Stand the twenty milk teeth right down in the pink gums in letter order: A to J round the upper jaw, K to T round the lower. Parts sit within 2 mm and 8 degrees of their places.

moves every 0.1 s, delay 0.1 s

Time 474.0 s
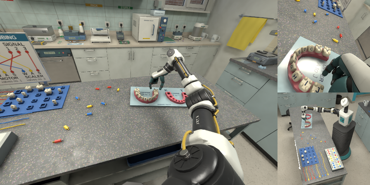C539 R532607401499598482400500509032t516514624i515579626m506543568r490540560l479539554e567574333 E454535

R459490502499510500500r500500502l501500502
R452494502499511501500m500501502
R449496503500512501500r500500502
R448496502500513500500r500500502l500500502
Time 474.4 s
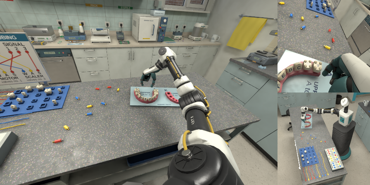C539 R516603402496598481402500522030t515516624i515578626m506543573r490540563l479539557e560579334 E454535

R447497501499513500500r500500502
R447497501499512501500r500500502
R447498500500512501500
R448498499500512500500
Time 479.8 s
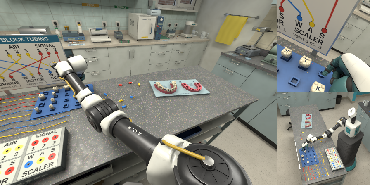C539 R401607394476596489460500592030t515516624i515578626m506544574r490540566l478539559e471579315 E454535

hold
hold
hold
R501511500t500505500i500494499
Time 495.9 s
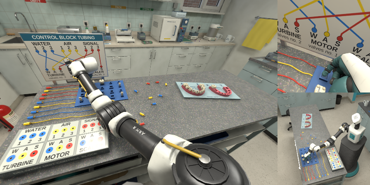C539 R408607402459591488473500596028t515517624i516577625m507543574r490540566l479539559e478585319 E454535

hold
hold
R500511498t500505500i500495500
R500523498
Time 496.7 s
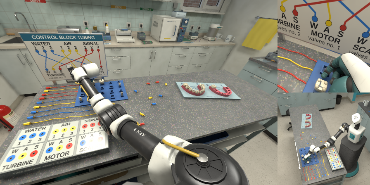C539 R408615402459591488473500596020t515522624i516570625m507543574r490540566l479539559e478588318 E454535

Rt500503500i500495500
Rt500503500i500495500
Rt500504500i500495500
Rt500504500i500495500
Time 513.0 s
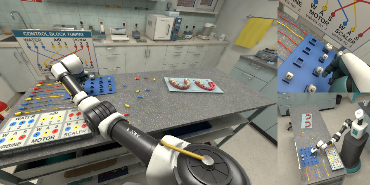C539 R409607395492600497473500596024t515520624i515575625m506543574r490540566l479539560e469580313 E454535

hold
hold
hold
R498502497t500505500i500495500
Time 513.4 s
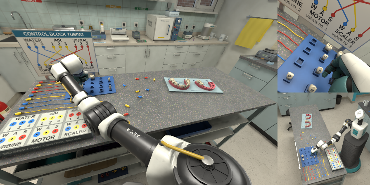C539 R409607395492600497473500596024t515520624i515575625m506543574r490540566l479539560e469580313 E454535

R495506496500499500500
R496513496i500494500
R499517497t500504500i500494500
R501516498t499504500i500494500
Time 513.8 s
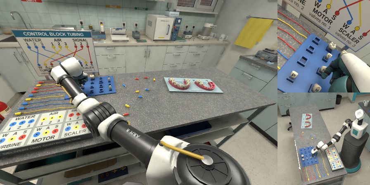C539 R408611394492600497472501596017t516525624i515569626m506543574r490540566l479539560e469581312 E454535

R501509499i500494500
R501503499t499504500i500494500
Rt500504500i500494500
Rt500504500i500494500
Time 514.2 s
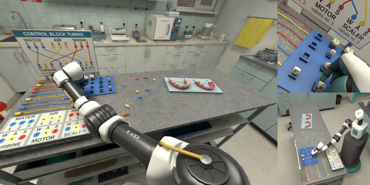C539 R408616394492600497472501596009t515529624i515562626m506544574r490540566l479539560e470583312 E454535

Rt500504500i501494500
Rt501503499i501495498
Rt501509497i502490496m500500498r500501498l500500498
R500497498t502515495i503485494m500500497r500500497l501500497
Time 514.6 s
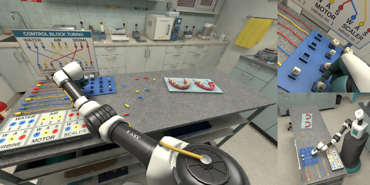C539 R408615394492600497472501596006t515530624i516559625m506544574r490540566l478539559e470583312 E454535

R500492498t501517495
R500484498i502485495m500500497r500500497l501501497
R501476499t502516495m500500497r500500497
R504471499500501500500m500500497l501500498
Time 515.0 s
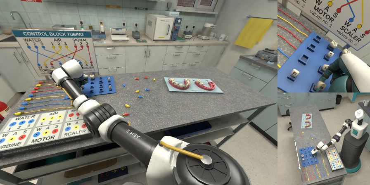C539 R408610394492600497472500596005t514531624i516559626m506544570r490540562l479540556e469581312 E454535

R510471501500502500500m500500497r500500497l500500498
R518477504500503500500
R529484508500504500500m500500497r500501497l500500498
R538489511500506500500
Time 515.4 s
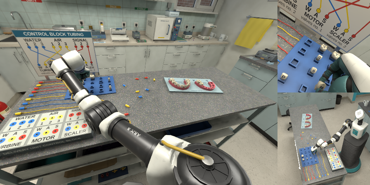C539 R416601397491600498476500597005t515532624i516559626m506544567r490540559l479540553e471581315 E454535

R546494514500508500500m500500497r500501498l500501498
R550496515500508499500
R552496515500508499500
R551496514500509500500m500501498r499501499l500501499
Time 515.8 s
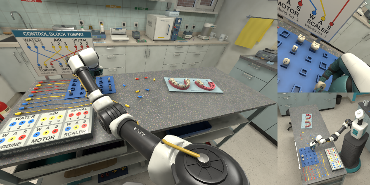C539 R437599404492600499488500599005t515532624i516559626m506544564r490541557l478541552e481589320 E454535

R551497514500509500500
R552497514500508500500
R552496514500508500500r500502499
R553496513500509499500
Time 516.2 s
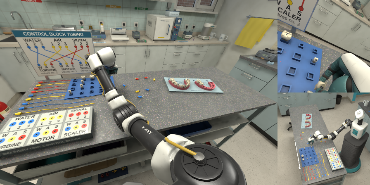C539 R456599410491600500500500600005t515532624i516559626m506545563r490542556l478542551e491593324 E454535

R552497512500509499500
R553497512500509500500
R553498512500509500500
R553498512500509499500
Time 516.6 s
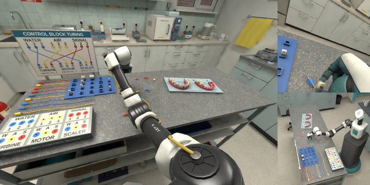C539 R479598416491600501513500599005t515532624i516559626m506545563r490543556l478542551e506595330 E454535

R553498511500508499500
R553498510500508500500
R553498509500509500500
R553498509501509500500
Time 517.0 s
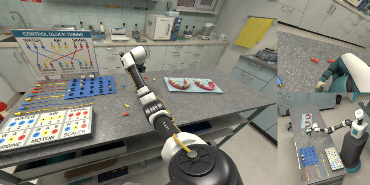C539 R505598422492600502527500596005t515532624i516559626m506545563r490543556l478542551e527595334 E454535

R553499509501509500500t503515496
R553499508500508500500
R554499507500508500500
R554499507500509500500
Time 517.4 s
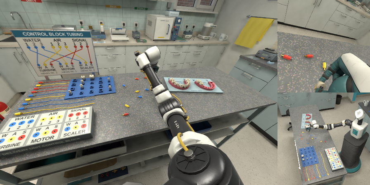C539 R526599426492600503538500592005t515532624i516559626m506545563r490543556l478542551e541592335 E454535

R554499506500509500500
R554499506501509499500
R554499505501509499500
R554500505500509500500
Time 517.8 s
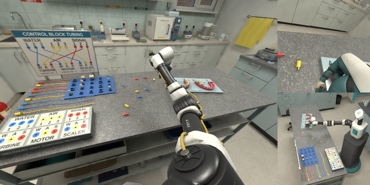C539 R549600429493600504550500586005t515532624i516559626m506545563r490543556l478542551e557585333 E454535

R553500505500508500500
R553500504501508500500
R550500503501508500500
R544500502500507499500
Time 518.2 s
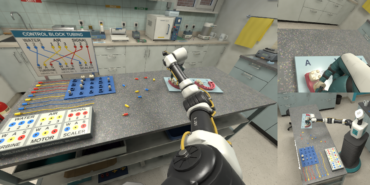C539 R573601432493600505561500579005t515532624i516559626m506545563r490543556l478542551e566578332 E454535

R535500502500506499500
R525500501500505499500
R516499499
R509499498
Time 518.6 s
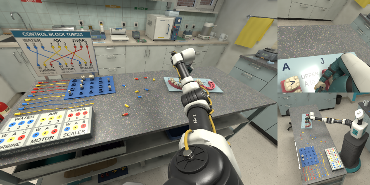C539 R587601434494600505567500574005t515532624i516559626m506545563r490543556l478542551e563574335 E454535

R504498497501501500500
hold
hold
hold
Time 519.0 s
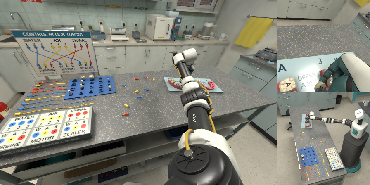C539 R588601435494600506568500574005t515532624i516559626m506545563r490543556l478542551e563574335 E454535

hold
hold
R498498495
hold
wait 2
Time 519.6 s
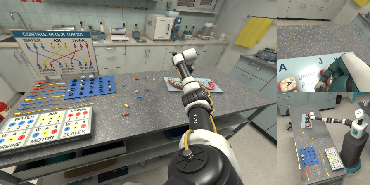C539 R588601434494600506568500574005t515532624i516559626m506545563r490543556l478542551e564574334 E454535

hold
B498496496
B494489490
B490481483
B486475477
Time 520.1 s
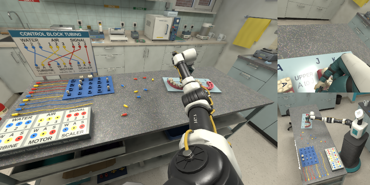C539 R589601434494600506568500574005t515532624i516559626m506545563r490543556l478542551e566574335 E454535

B484471473
B484472474
B486475476
B490481482
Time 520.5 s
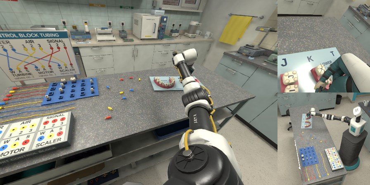C539 R588602434493600506568500574005t515532624i516559626m506545563r490543556l478542551e563574334 E454535

B494488489
hold
hold
hold
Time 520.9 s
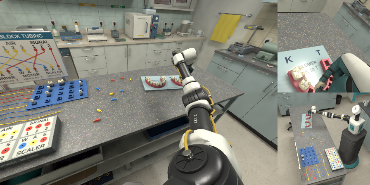C539 R587601434493600506568500574005t515532624i516559626m506545563r490543556l478542551e563574334 E454535

hold
hold
hold
hold
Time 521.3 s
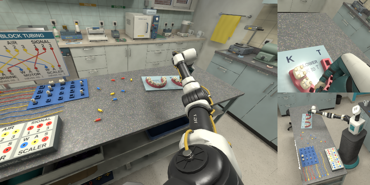C539 R588601434494600506568500574005t515532624i516559626m506545563r490543556l478542551e564574334 E454535

hold
hold
hold
R502507497
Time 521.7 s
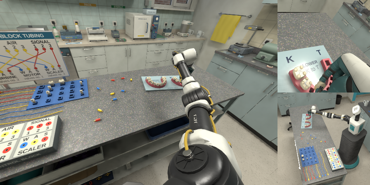C539 R588601434494600506568500574005t515532624i516559626m506545563r490543556l478542551e564574334 E454535

R503515497
R502513496
R501506497
R500501497
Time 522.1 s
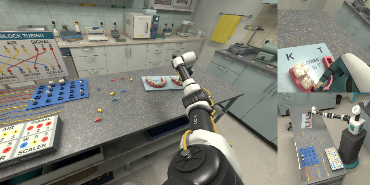C539 R589606434494600506568500574005t515532624i516559626m506545563r490543556l478542551e565576333 E454535

hold
hold
R500498496
hold
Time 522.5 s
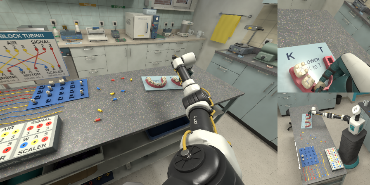C539 R589607434494600506568500574005t515532624i516559626m506545563r490543556l478542551e565576333 E454535

hold
hold
R500500497
R500503497
R500504497
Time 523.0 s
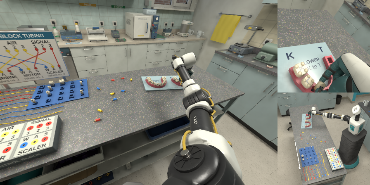C539 R589608434494600506568500574005t515532624i516559626m506545563r490543556l478542551e565576333 E454535

R500504496
R500503496
R500503496
R499504497
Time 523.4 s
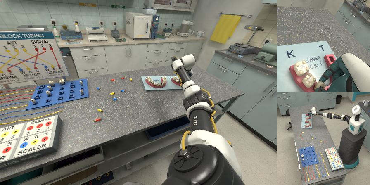C539 R589610434494600506568500574005t515532624i516559626m506545563r490543556l478542551e566577332 E454535

R499504497
R499504497
R500503497
R500503496
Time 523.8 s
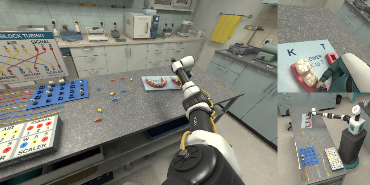C539 R589613434494600506568500574005t516531624i516559626m506545563r490543556l478542551e566578332 E454535

R500503496
hold
hold
hold
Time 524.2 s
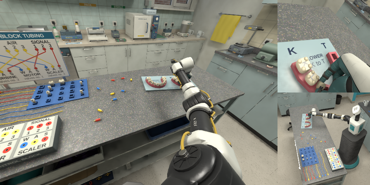C539 R589614434494600506568500574005t516531624i516558626m506545563r490543556l478542551e566579332 E454535

hold
Rt501510497i502490496
R500497497t500502499i500498499
R500495497t500498500i500502500
R499492497t500497500i499504500
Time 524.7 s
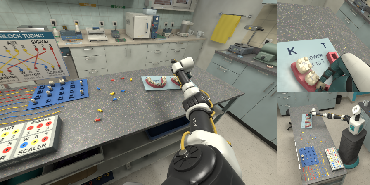C539 R589614434494600506568500574007t515530624i516559626m506545563r490543556l478542551e566578332 E454535

R498485497t500494500i499508500m500500501r500499501l500500501
R496479496500499500500t500490500i499512500m500499505r500498504l500499504
R489479496500498500500t500495500i500509500m500499504l500499503
R480482496500497500500i500504500m500499507r500498506l501498505
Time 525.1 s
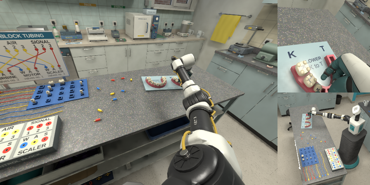C539 R588608434494600506567500574019t515523624i515569626m506544565r490542558l478541553e565577333 E454535

R467487497499495499500m500499506r500500504l500500503
R457490497499492499500m500500506r500500504l500500503
R450493497499491499500m500499503r500500502l500500502
R448496496499491499500m500500502r500500502
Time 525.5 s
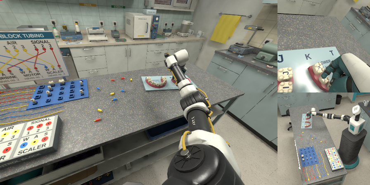C539 R570603434495600504559500581020t515522624i515571626m506543573r490541564l478540557e561580334 E454535

R445497496499490499500r500500502
R445497496499490499500m500501501r500500502l501500501
R446497496500491499500
R445497495500490499500r500499501
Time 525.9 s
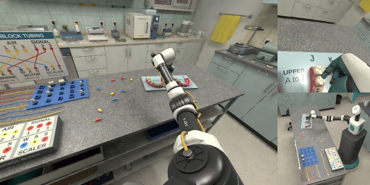C539 R549603433496600502548500588020t515522624i515571626m506543574r490541566l478540558e553585335 E454535

R446497494499490499500l500499501
R446497493499490499500
R446498492499490499500
R446498491500491499500
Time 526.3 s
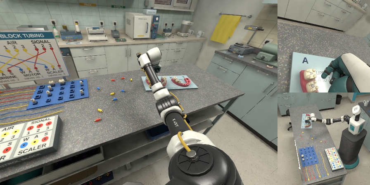C539 R525602431498600501534500594020t515522624i515571626m506544574r490540566l478539560e538589337 E454535

R446498490500491499500
R447498489500490499500
R448499487499490499500
R447499486499490499500
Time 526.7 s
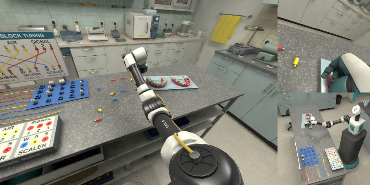C539 R502602427500600500520500598020t515522624i515571626m506544574r490540566l478539560e522592335 E454535

R447499485500490499500
R448499484500490499500
R448500483500490498500
R448500482500491498500
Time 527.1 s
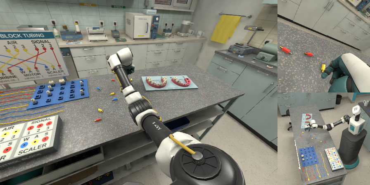C539 R479603421502600499505500600020t515522624i515571626m506544574r490540566l478539560e506593332 E454535

R449500480500491499500
R449500479501490499500
R450500479501490499500
R450500478500490499500
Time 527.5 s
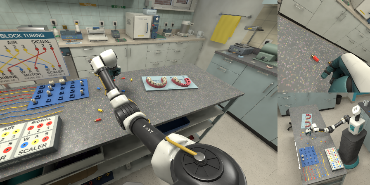C539 R454604412504600501489500599020t515522624i515571626m506544574r490540566l478539560e489591324 E454535

R451501477500491499500
R451501476500491499500
R451500475500490499500
R451501475501490499500
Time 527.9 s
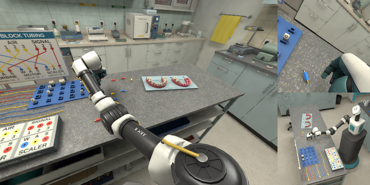C539 R435605403506600501477501597020t515522624i515571626m506544574r490540566l478539560e480589319 E454535

R455501477501491499500
R460501479501492499500
R469500483501494500500
R477502486500495500500
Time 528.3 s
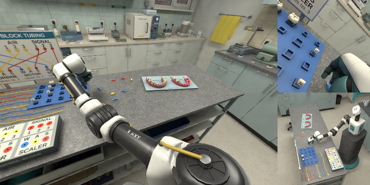C539 R415606394508600503463500593020t515522624i515571626m506544574r490540566l478539560e469583311 E454535

R486502491
R492501494500498500500
R496500496
hold
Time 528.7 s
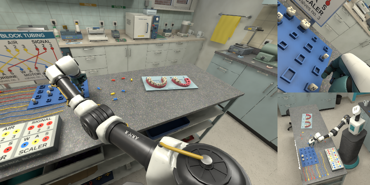C539 R411607391508600503460500592020t515522624i515571626m506544574r490540566l478539560e468582310 E454535

hold
R501498499
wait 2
R501498499
R502498500
hold
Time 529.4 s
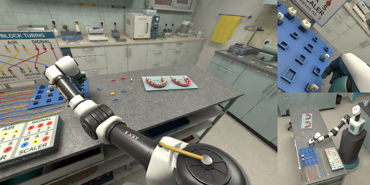C539 R411607391508600503460500592020t515522624i515571626m506544574r490540566l478539560e468582310 E454535

hold
hold
R500510499t500505500i500494500
R499521499
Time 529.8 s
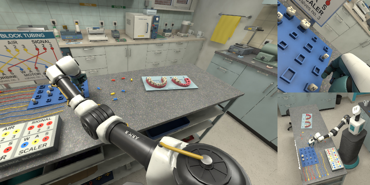C539 R411607392508600503460500592020t515522624i515571626m506544574r490540566l478539560e468582310 E454535

R500520498t500505500i500494500
R500510498t499504500i500494500
R500503498t499504500i500494500
Rt500504500i501493500
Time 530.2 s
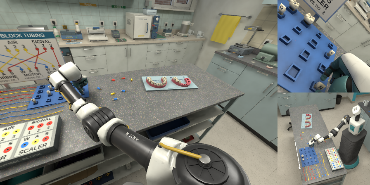C539 R411615392508600503460500592011t515528624i515564626m506544574r490540566l478539560e469585309 E454535

Rt500504500i501493500
Rt500505500i501493500
Rt500502499i500496498
Rt501508497i501491496m500500498r500500498l501500499
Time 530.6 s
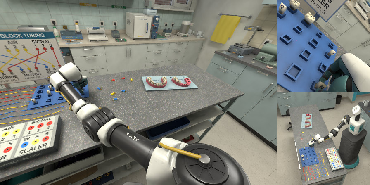C539 R411616392508600503460500592004t515531625i516558627m506544574r490540566l478539560e469585309 E454535

R500498498t502514495i503486494m500500497r500500497l501500497
R500492498t502517494i503485494m500500497
R501484499t502516495m500500497r500500497l501500497
R502475499m500500497r500500497l501501497
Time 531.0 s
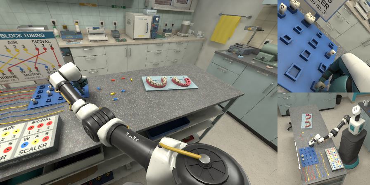C539 R411615392508600503460500592003t515532624i517557625m506544571r490540564l479539557e469584309 E454535

R504470500501501500500m500500497
R510472503500502500500m500500497r500500497l500500498
R517477506500502500500m500500497r500500497l500500498
R528483512500504500500
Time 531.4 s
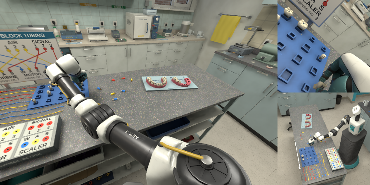C539 R413604393508600503461500592003t515533624i517557625m506544568r490540561l479540554e468581311 E454535

R538489516500505500500m500500497r500501498l500501498
R545493519500506500500
R549496521500507499500
R551497521500507499500m500501498r499501499l500501499
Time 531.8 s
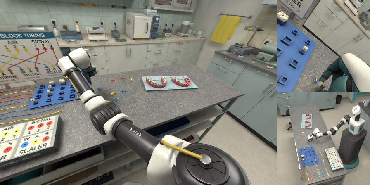C539 R428600400508600503468500595003t515533624i517557625m507544565r490540558l479540552e475584316 E454535

R551497520500507500500
R551496520500507500500
R551497519500507499500t503515495r500501499l500501499
R551497518500507500500
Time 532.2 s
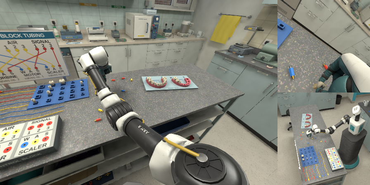C539 R450599409508600502478500598003t515533624i517557625m507545563r490541557l478541551e486589324 E454535

R552497517500507500500
R552497517500507500500r500502499
R553498516500507499500
R553497514500507499500
